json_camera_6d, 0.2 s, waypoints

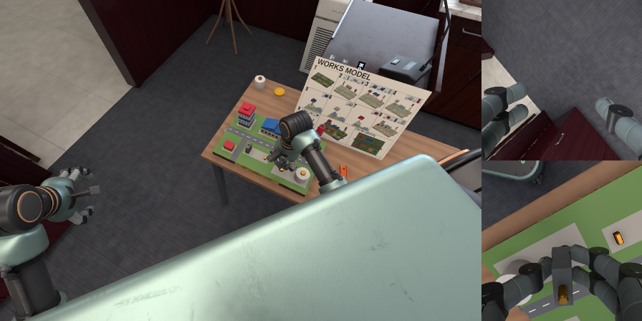R 154 12 813, 1 46 89, -60 -71 37, 13, tips 0 -15 145, 12 15 147, -12 15 146. L -389 83 549, -18 4 98, 19 98 -1, 66, tips 0 42 145, 12 -41 147, -12 -41 147. Base. Camera 830, 0 -46 -89
{"right": {"position": [0.154, 0.012, 0.813], "rotation": [-0.799, 0.536, -0.272, -0.601, -0.707, 0.372], "gripper": 0.013, "thumb": [0.000, -0.015, 0.145], "index": [0.012, 0.015, 0.147], "middle": [-0.012, 0.015, 0.146]}, "left": {"position": [-0.389, 0.083, 0.549], "rotation": [0.967, -0.181, 0.181, 0.185, 0.983, -0.007], "gripper": 0.066, "thumb": [0.000, 0.042, 0.145], "index": [0.012, -0.041, 0.147], "middle": [-0.012, -0.041, 0.147]}, "base": [0.000, 0.000, 0.000]}

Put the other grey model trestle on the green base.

{"right": {"position": [0.120, -0.013, 0.850], "rotation": [-0.641, 0.681, -0.354, -0.768, -0.568, 0.296], "gripper": 0.000, "thumb": [0.000, 0.001, 0.138], "index": [0.012, 0.001, 0.141], "middle": [-0.012, 0.003, 0.141]}, "left": {"position": [-0.388, 0.083, 0.549], "rotation": [0.967, -0.181, 0.181, 0.185, 0.983, -0.006], "gripper": 0.066, "thumb": [0.000, 0.043, 0.145], "index": [0.012, -0.042, 0.147], "middle": [-0.012, -0.040, 0.147]}, "base": [0.000, 0.000, 0.000]}
